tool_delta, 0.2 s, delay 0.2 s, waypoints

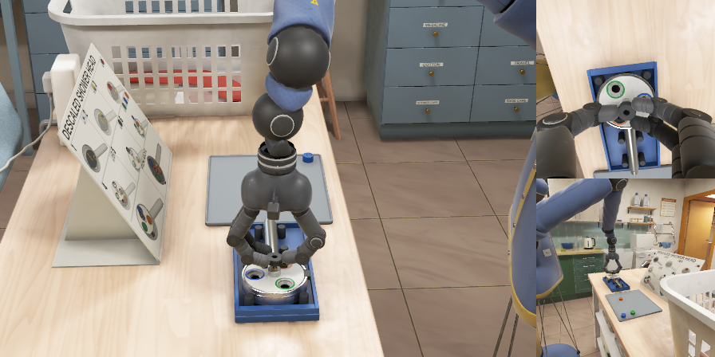R 13 806 1164, -1 100 0, -99 -1 13, 16, tips 0 -21 158, 15 17 159, -15 17 160. Base. Camera 881, 0 49 87, 100 0 0

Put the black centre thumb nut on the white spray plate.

R500500507500501501485t500504499i500497498m500496498
